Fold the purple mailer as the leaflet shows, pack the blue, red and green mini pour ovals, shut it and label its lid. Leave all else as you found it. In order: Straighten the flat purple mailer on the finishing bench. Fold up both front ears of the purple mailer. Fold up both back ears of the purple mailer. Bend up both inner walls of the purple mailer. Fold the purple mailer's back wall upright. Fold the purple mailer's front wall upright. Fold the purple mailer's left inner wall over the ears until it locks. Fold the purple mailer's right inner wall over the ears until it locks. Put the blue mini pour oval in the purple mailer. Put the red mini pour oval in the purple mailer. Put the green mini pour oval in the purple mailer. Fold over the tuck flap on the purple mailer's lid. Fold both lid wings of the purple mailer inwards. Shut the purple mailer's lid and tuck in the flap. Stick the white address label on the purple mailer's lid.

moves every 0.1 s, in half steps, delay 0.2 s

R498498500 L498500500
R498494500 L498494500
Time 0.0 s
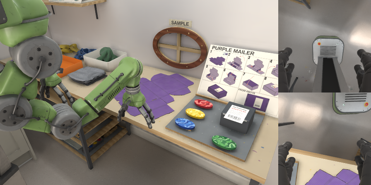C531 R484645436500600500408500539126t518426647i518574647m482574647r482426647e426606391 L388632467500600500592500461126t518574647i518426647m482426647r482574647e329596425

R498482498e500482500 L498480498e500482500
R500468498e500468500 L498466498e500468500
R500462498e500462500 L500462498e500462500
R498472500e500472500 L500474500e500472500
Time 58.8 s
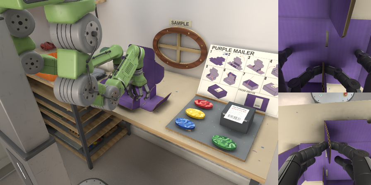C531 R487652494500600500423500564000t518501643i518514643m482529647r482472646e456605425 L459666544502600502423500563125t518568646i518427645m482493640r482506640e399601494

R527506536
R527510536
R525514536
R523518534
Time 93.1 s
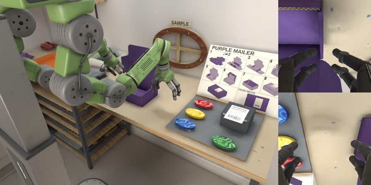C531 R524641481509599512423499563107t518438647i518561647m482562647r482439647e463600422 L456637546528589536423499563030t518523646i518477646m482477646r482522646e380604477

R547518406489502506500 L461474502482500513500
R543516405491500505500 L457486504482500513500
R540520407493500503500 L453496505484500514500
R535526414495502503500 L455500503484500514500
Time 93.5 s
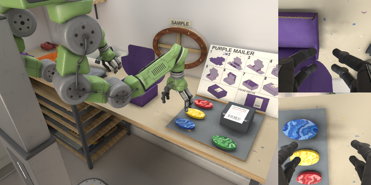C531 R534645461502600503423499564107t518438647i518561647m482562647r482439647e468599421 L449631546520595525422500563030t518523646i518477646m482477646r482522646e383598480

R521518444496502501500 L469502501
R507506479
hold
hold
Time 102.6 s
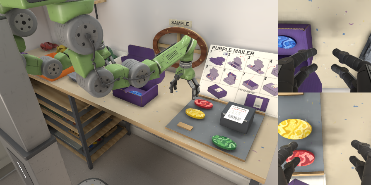C531 R549644486499600500422499563108t518438647i518562647m482562646r482438646e486588438 L441631546514598517422500563030t518523646i518477646m482477646r482522646e383595482

R598520495
R561514497
R522502499
hold
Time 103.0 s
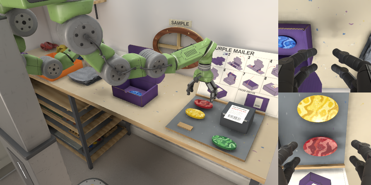C531 R570648485499600500422499563108t518438647i518562647m482562646r482438646e503581443 L442631546514598517422500563030t518523646i518477646m482477646r482522646e383595482

hold
R496498501
hold
R500510502t500506500i500496499m500494500r500506500
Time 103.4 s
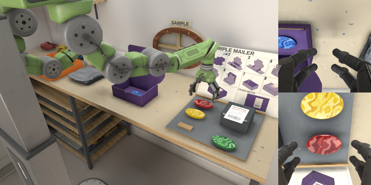C531 R571648484500600500422500563108t518438647i518562647m482562646r482438646e506580443 L441631546514598517422500563030t518523646i518477646m482477646r482522646e383595482

R502530502
R502544502i500496500m500494500r500506500
R500548500i500495500m500494500r500506500
R498540498t500501500i500494500m500494500r500506500
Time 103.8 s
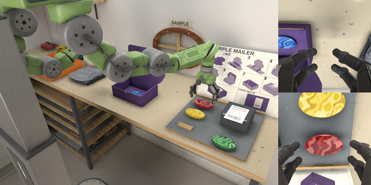C531 R572653485500600500422500563099t518443647i518558646m482557646r482443646e506580444 L442631546514598517422500563030t518523646i518477646m482477646r482522646e383595482

R496528497t500502500i500495500m500494500r500506500
R496514499t500503500i500495500m500494500r500506500
R496506499t500504500i500494500m500494500r500506500
Rt500504500m500494500r500506500
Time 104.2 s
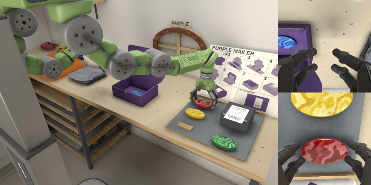C531 R572661485500600500422500563092t518445647i518553646m482550646r482449646e508582445 L442631546514598517422500563030t518523646i518477646m482477646r482522646e383595482

Rt500504500i500499500m500494500r500501500
Rt500502500i500496500m500496500r500504500
Rt500505500i500490500m500491500r500510500
Rt500509501i500484500m500486500r500515500
Rt500510500i500484500m500485499r500515499
Rm500487499
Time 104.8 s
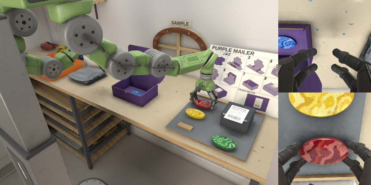C531 R572661485500600500422500563084t518449647i518549646m482545646r482454646e507582445 L441631546514598517422500563030t518523646i518477646m482477646r482522646e383595482

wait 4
R490456499e488512496
R480418499e477514490
R451414501
R419438502 L496498499500500500500
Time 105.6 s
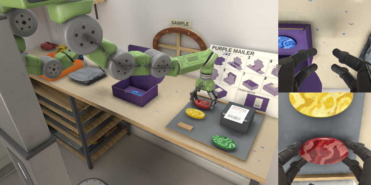C531 R571656485500600500422500563083t519449647i518548647m482544647r482455646e505584443 L442631546514598516422500563030t518523646i518477646m482477646r482522646e383595482

R396462505
R394474506
R391484510
R391486512
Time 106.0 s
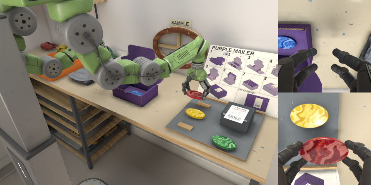C531 R558645486501600501422501563083t519449647i518548647m482544647r482455646e494589440 L441631546513598516422500563030t518523646i518477646m482477646r482522646e383594482

R391486514
R390486516
R391486522
R395486529
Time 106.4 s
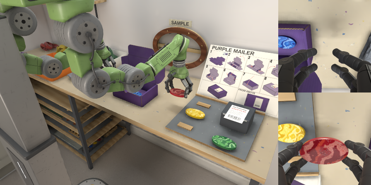C531 R536642488501600500422501563083t519449647i518548647m482544647r482455646e479593436 L441631547513598516422500563030t518523646i518477646m482477646r482522646e383594483

R399488537
R402490546
R406490557
R414492564e481492530
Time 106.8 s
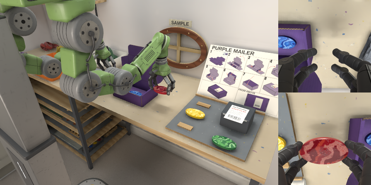C531 R515640494501600500422501563083t519449647i518548647m482544647r482455646e468593434 L441631546513598516422500563030t518523646i518477646m482477646r482522646e383594483

R420492573e488490541
R424494575e491488547
R428496578e490484551
R430504576e490488555 Le502498502
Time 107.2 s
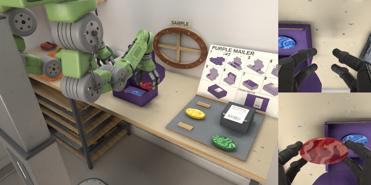C531 R497638507501600500422501563083t519449647i518548647m482544646r482455646e464591439 L441631547513598516422500563030t518523646i518477646m482477646r482522646e383594483

R439524568
R454546552
R474564526
R491572507
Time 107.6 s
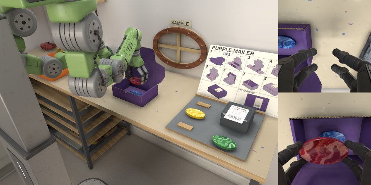C531 R483640523501600500422501563083t519449647i518548647m482544646r482455646e461589450 L441631547513598516422500563030t518523646i518477646m482477646r482522646e383594483

R501576496
R503572496
R502552498
R500530498
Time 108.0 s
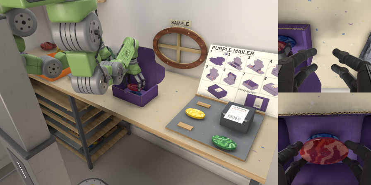C531 R480654526500600500422501563083t519449647i518548647m482544646r482455646e460594452 L441631547513598516422500563030t518523646i518477646m482477646r482522646e383594483

R500510498
hold
hold
hold
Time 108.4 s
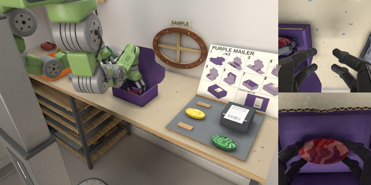C531 R480662527500600500422500563083t519449647i518548647m482544646r482455646e460597452 L441631547513598516422500563030t518523646i518477646m482477646r482522646e383594483

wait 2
R500500498
hold
R502498498
hold
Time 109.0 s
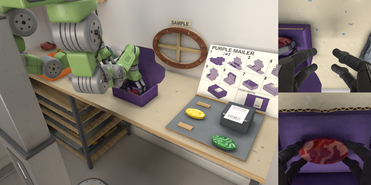C531 R480662526500600500422500563083t519449647i518548647m482544646r482455646e460597451 L441631547513598516422500563030t518523646i518477646m482477646r482522646e383594483

hold
R499498496t499507501i501489500m501490500r501510500
R498496498t500502500i500496500m500497500r500504500
R498492498t500499500i500501500m500501500r500499500
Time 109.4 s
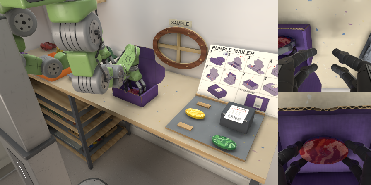C531 R481662526500600500422500563083t519449647i518548647m482544647r482455646e460597451 L441631547513598516422500563030t518523646i518477646m482477646r482522646e383594483

R500484498t500499500i500501500m500501500r500499500
R501450496t500498500i500502500m500502500r500498500
R503414494t500498500i500502500m500502500r500498500
R513400482t500495500i500505500m500508500r500493500
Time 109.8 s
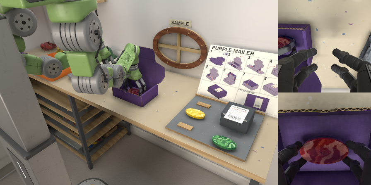C531 R480660526501600500422500563087t519447647i518550647m482546647r482453646e460596451 L441631547513598516422500563030t518523646i518477646m482477646r482522646e383594483

R525408465t500491500i500510500m500513500r500488500
R543434444i500510500m500513500r500488500
R560460426t500496500r500492500
R569484417
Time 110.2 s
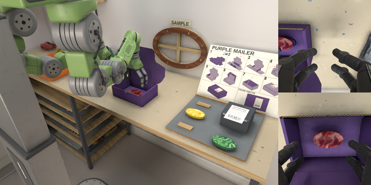C531 R484641522501600501422500563102t519439647i518558647m482556647r482444647e461591449 L441631547513598516422500563030t518523646i518477646m482477646r482522646e383594483

R572496414t500501500
R571504416
R571504418
R573502418
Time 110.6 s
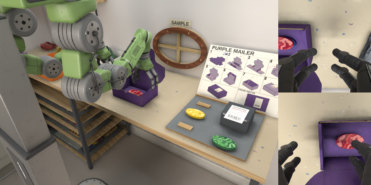C531 R498638505500600501422499563108t519438647i518562647m482561647r482438647e463591439 L441631547513598516422500563030t518523646i518477646m482477646r482522646e383594483

R575500418
R575500420
R576500423498498500500
R576500423
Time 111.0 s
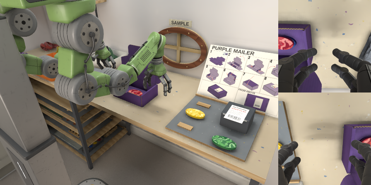C531 R514638489500600501422499563108t519438647i518562647m482561647r482438647e466593431 L441631547513598516422500563030t518523646i518477646m482477646r482522646e383594483

R578498425
R576498425
R576498423
R573498420
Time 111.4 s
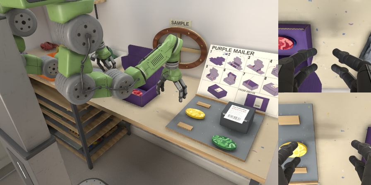C531 R530639473499600500421499562108t519438647i518562647m482561647r482438647e471593427 L441631547513598516422500563030t518523646i518477646m482477646r482522646e383594483

R571500420
R569500417
R565502415500498498500
R562504412
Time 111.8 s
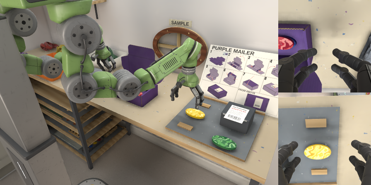C531 R545639457499600500421499562108t519438647i518562647m482561647r482438647e477593424 L441631547513598516422500563030t518523646i518477646m482477646r482522646e383594483

R560504412
R558504410498500498500
R554506409
R553510407
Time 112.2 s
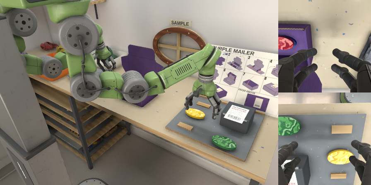C531 R559640439499600501421499561108t519438647i518562647m482561647r482438647e485593419 L441631546513598516422500563030t518523646i518477646m482477646r482522646e383594483

R552514411
R546530420
R536546435
R520536463498498498500
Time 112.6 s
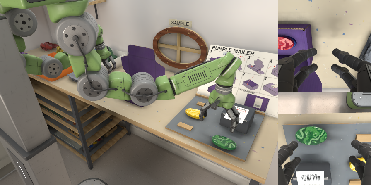C531 R570643420499600501421499561108t519438647i518562647m482561647r482438647e494592413 L441631546513598516422500563030t518523646i518477646m482477646r482522646e383594483

hold
hold
hold
R496498501
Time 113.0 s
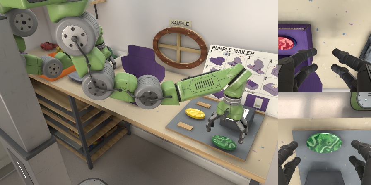C531 R574649413500600500420500560108t519438647i518562647m482561647r482438647e498594410 L442631546513598516422500563030t518523646i518477646m482477646r482522646e383594483

hold
hold
R496498501
hold
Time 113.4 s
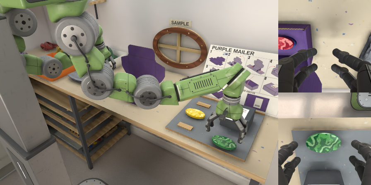C531 R574649414500600500420500560108t519438647i518562647m482561647r482438647e497594410 L441631546513598516422500563030t518523646i518477646m482477646r482522646e383594483

hold
hold
hold
R499520496500502500500t500505500i500495500m500496500r500505500
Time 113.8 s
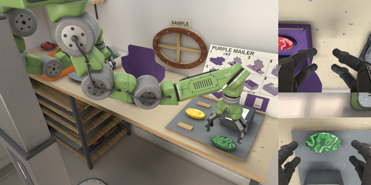C531 R574649414500600500420500560108t519438647i518562647m482561647r482438647e497594410 L441631546513598516422500563030t518523646i518477646m482477646r482522646e383594483

R501542494500504500500
R501550496i500495500m500495500r500505500
R500544498t500502500i500495500m500495500r500505500
R496534499i500495500m500495500r500505500
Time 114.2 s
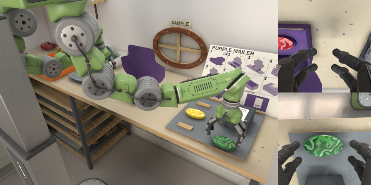C531 R574654413500600500421500562099t519443647i518558647m482558647r482442647e497595410 L441631546513598516422500563030t518523646i518477646m482477646r482522646e383594483

R496522499t500502500i500495500m500495500r500505500
R498508502t500503500i500495500m500495500r500505500
R498502500t500504500i500495500m500495500r500505500
R498498500t500504500i500495500m500495500r500505500
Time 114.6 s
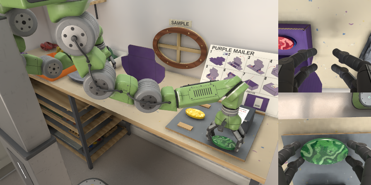C531 R574661413500600500421500562092t519445647i518552647m482552647r482448647e497598410 L442631546513598516422500563030t518523646i518477646m482477646r482522646e383594483

Rt500504500i500495500m500495500r500505500
Rt500504500i500499500m500495500r500501500
Rt500502500i500495500r500505500
Rt500506500i500489500m500490500r500511500
Rt500509500i500484499m500485499r500516499
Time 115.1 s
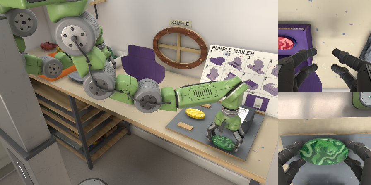C531 R574661413500600500421500562084t519449647i518548646m482547647r482452646e497598410 L442631546513598516422500563030t518523646i518477646m482477646r482522646e383594483

hold
Rm500488499r500514499
Ri500486500
R498496500
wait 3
R496454501 L499492504490490499500
R491414509 L501484508480482497500
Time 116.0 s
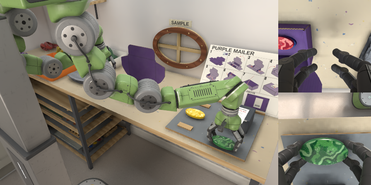C531 R574661413500600500421500562081t519449647i518547647m482545646r482453646e497598410 L442631546513598516422500563030t518523646i518477646m482477646r482522646e383594483

R479404529 L500476512476478496500
R464424553 L498478512476480498500
R452444574 L500476512476480498500e520474539
R447464585 L500478512476478496500
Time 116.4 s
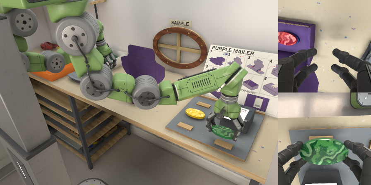C531 R572647417501600500421501562081t519449647i518547647m482545646r482453646e496595411 L442628548513599505415509553030t518523646i518477646m482477646r482522646e386590487

R444480591e481496517 L502480512476478496500e516476539
R440486592 L500480510476478496500
R438490592 L500476510476480496500
R436492589e480500515 L500478510476480496500e511468536
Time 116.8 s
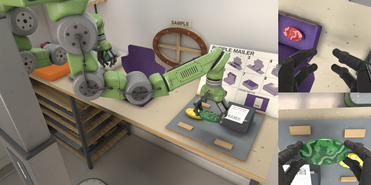C531 R562640434500600500421500562081t519449647i518547647m482545646r482453646e489593417 L443624550515598490409518537030t518523646i518477646m482477646r482522646e390584495

R434492587 L500478510476478496500
R431494585 L500480510476478498500
R427496582 L500480510476478498500
R427496580 L502480510476478496500
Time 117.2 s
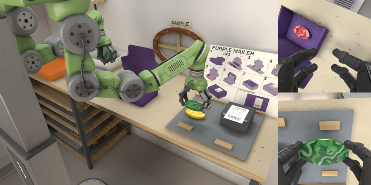C531 R549639453501600499421501562081t519449647i518547647m482545646r482454646e481593422 L444619552520595476405525519030t518523646i518477646m482477646r482522646e391577502

R426498578e484498512 L502478510476478496500e503478533
R424500575e486504510 L502478510476480496500e503484533
R420500573502502500500e486506510 L502480510476480496500e503486533
R420500573 L503480509476478496500
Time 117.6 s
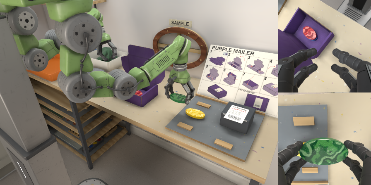C531 R534638469501600499421501562081t519449647i518547647m482545646r482454646e474593425 L445615554526589464404528499030t518523646i518477646m482477646r482522646e392570508

R421500571e486502510 L503480509476478496500e500488528
R420500573e490504513 L505480507476478496500e500492528
R422498575 L507480509476480496500e500494528
R424496575e493496519 L509480509478480497500e500492526
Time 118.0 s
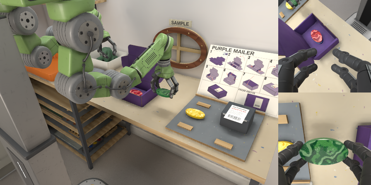C531 R518638484501600500422501563081t519449647i518547647m482545646r482454646e468594428 L446611556535581453406528480030t518523646i518477646m482477646r482522646e392567514

R426496576 L509482509478478499500e498496524
R428498576 L509482505476478498500e499500522
R430496576 L513482506476478496500e499504522
R430496576 L515484506476478496500e499510520
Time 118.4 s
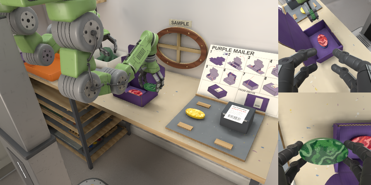C531 R502638501501600500422501562081t519449647i518547647m482545646r482454646e465593434 L448607558543573446411524461030t518523646i518477646m482477646r482522646e392565519

R430496578502500502500 L519484507476478496500
R432502577 L523484506476480496500
R441522566e489468545 L528484504476480496500e504524515
R454546550e493474521 L532486505476478496500e504536513
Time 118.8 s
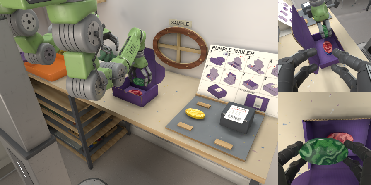C531 R488638517500600500422501563081t519449647i518547647m482545646r482454646e463591444 L452603560553562442419518444030t518523646i518477646m482477646r482522646e392567523

R476558527e494486511 L536488503478478497500e507532509
R493562507 L542488502478478497500
R503560496 L544488501476478496500
R503558494 L542490500478480497500
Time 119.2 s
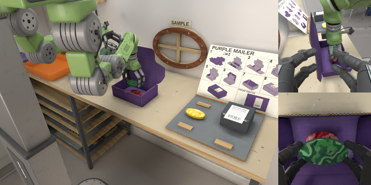C531 R480647527500600500422500563081t519449647i518547647m482545646r482454646e460586452 L459601562563551441428509431030t518523646i518477646m482477646r482522646e392571525

R501544496 L526492502486486498500
R500526498t499509500i501487499m501488499r501514499
R500510498i501487499m501488499r501514499
Ri501486499m501488499r501513499
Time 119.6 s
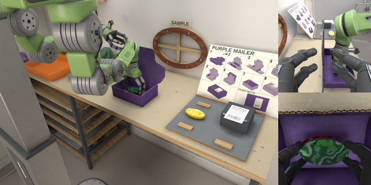C531 R480658527500600500422500563081t519449647i518547647m482545646r482454646e460590452 L467599563570542443437500422030t518523646i518477646m482477646r482522646e394574526

Ri501486499m501488499r501513499
R501498496i501486499m501488499r501513499
Ri501487499m501488499r501513499 L501498496
Ri501487499m501488499r501514499
R501500496i501487499m501488499r501514499 L501496494
